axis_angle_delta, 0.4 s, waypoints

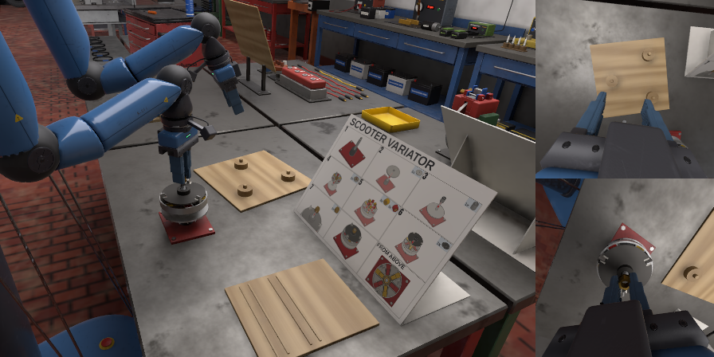R 368 30 143, 0 0 -100, 55 83 0, 18. L 536 260 233, 34 4 -94, 10 -100 0, 60. Base. Camera 355 -810 599, 23 84 -49, 97 -24 4

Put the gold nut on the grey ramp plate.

right position: 0.1 0.0 -0.3; rotation: 0.55 -0.56 -0.62 0.1; gripper: 1.2
left position: 0.0 0.0 0.0
base: 0.0 0.0 0.0
